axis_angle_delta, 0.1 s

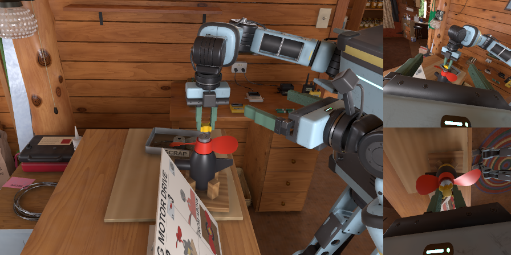R 480 -173 258, 0 0 -100, -99 11 0, 27. L 418 63 428, 41 -91 -7, -91 -41 2, 110. Camera 679 519 658, -20 -85 -49, -98 21 3

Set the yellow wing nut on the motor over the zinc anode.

right position: 0.1 -0.1 -0.5; gripper: 0.1
left position: 0.0 0.0 0.0
